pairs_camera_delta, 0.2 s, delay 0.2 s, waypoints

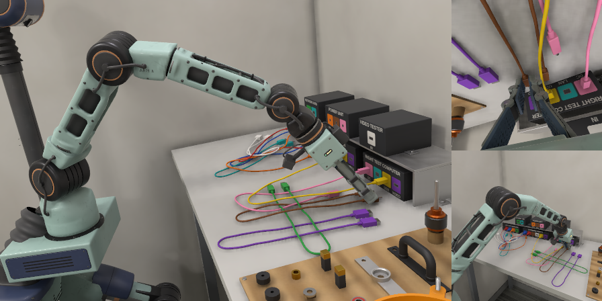R 310 93 919, 69 68 24, -3 -32 95, 11. Base. Camera 444, -14 -94 -32

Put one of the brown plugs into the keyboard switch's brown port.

position x=-13 y=-15 z=-4 grip=-11 | base forward=+0 left=-1 turn_left=+0.0
